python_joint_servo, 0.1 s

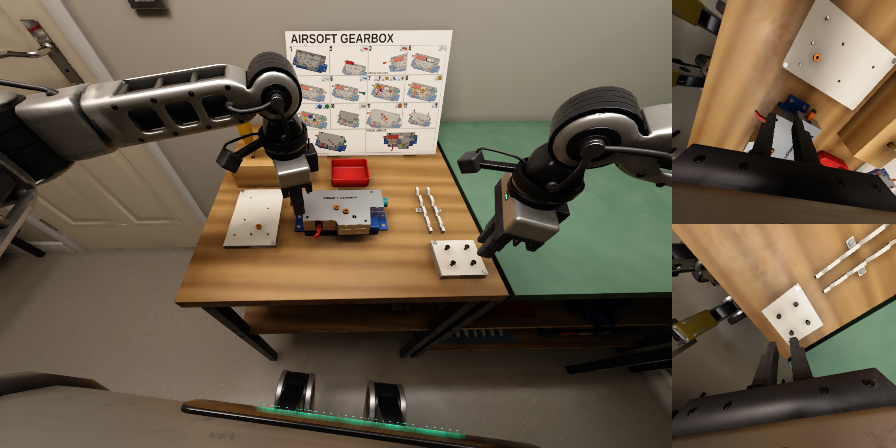R joints 91 60 -95 124 -92 87 -10, 360 -220 102, 0 0 -100, 96 -27 0, 18. L joints 82 36 -83 106 -96 93 4, 421 115 102, 1 -1 -100, 91 41 0, 23. Torso joints 372. Base. Head 6 52. Camera 115 8 438, 61 6 -79, 11 -99 0
right.servo_j([1.596, 1.046, -1.657, 2.166, -1.598, 1.510, -0.181])
right.gripper.move(0.018)
left.servo_j([1.433, 0.623, -1.454, 1.851, -1.673, 1.628, 0.066])
left.gripper.move(0.023)
torso.move(0.372)
base.move(0.000, 0.000, 0.000)
head.move(0.105, 0.907)

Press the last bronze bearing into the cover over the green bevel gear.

left.servo_j([1.380, 0.760, -1.457, 1.915, -1.706, 1.604, 0.324])
